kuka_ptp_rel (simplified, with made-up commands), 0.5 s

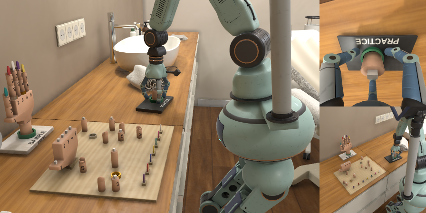R joints 23 21 130 8 22 -79, 320 -151 33, 1 -1 -100, 66 75 0, 66, tips 0 -42 146, 35 20 146, -36 21 146. Torso joints 272. Base. Camera 150 1108 482, 12 -93 -36, -99 -12 -1

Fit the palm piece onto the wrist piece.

PTP_REL {A1 -0.18, A2 -1.75, A3 0.41, A4 -0.48, A5 1.30, A6 0.69}
GRIP(70.1)
SET_thumb({thumb_x 0.0, thumb_y 0.9, thumb_z 0.0})
